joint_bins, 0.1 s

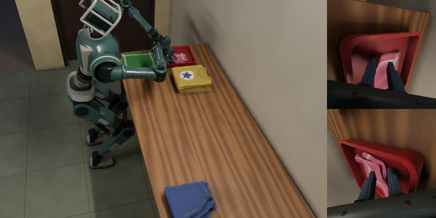R joints 81 9 -91 90 -141 72 171, 559 75 38, 67 19 -72, -72 -8 -69, 24. L joints 101 45 -114 110 -131 54 159, 566 174 40, 66 -9 -75, 72 -21 66, 24. Torso joints 255. Base. Camera -60 -1669 1384, 22 67 -71, 96 -26 5

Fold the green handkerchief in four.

129 129 129 131 129 131 128 57 129 129 129 130 129 130 128 56 128 128 128 128
